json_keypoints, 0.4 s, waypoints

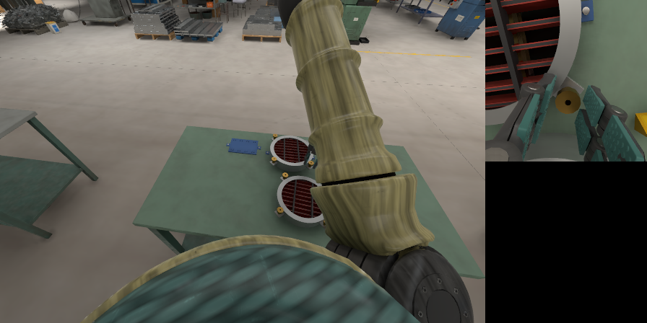R 528 -608 74, -1 1 -100, -84 -55 0, 35. Base. Camera 121 -33 777, 60 -27 -76, -41 -91 0
{"arm": {"points": [528.6, -608.6, 194.0, 551.0, -592.7, 74.0, 504.9, -622.7, 74.1]}, "base": [0.0, 0.0, 0.000]}

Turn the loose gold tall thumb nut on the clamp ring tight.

{"arm": {"points": [528.7, -608.9, 194.0, 531.5, -580.6, 74.3, 523.9, -635.0, 73.8]}}
